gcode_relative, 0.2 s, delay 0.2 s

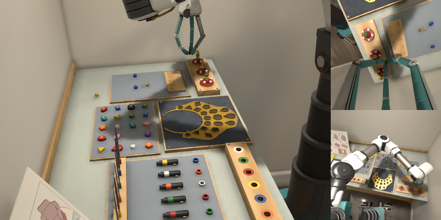R -449 -301 111, 0 0 -100, -84 -55 0, 10, tips 0 -10 199, 11 6 199, -9 6 199. Base. Camera 787 -716 658, -83 21 -53, 27 96 -4

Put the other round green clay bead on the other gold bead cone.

G91 G1 X1.7 Y5.1 Z-6.0 A0.1 B-0.1 C-0.7 S0.0
